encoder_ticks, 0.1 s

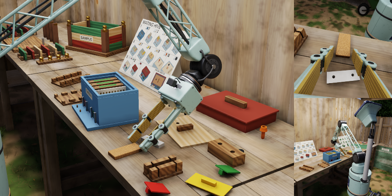R joints 59 51 93 -22 85 164, 236 -583 31, -68 41 -61, 52 85 0, 58. Torso joints 46. Base. Camera -807 -1092 634, 84 39 -37, 42 -91 0
2719,2623,3112,1802,3017,3915,58,46,0,0,2048

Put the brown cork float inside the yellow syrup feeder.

2720,2619,3115,1804,3010,3913,42,46,0,0,2048
